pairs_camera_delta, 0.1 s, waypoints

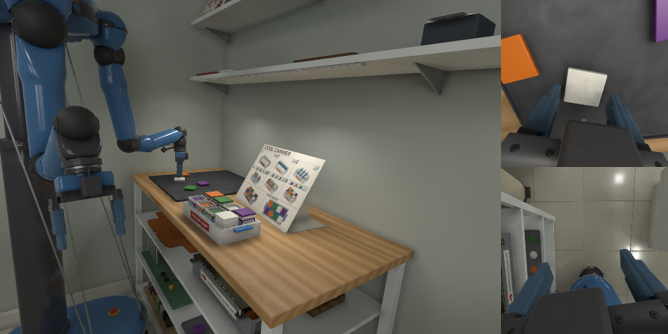R -312 136 555, 15 99 -2, -71 10 -70, 94. L -400 32 1576, -6 98 20, 26 21 -94, 64. Base. Camera 1232, 6 -98 -20

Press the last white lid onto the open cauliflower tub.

R: position x=+0 y=+1 z=+0 | L: position x=+0 y=+0 z=+0 rotation rx=+0.1 ry=+0.0 rz=+0.0 | base forward=+0 left=+0 turn_left=+0.0
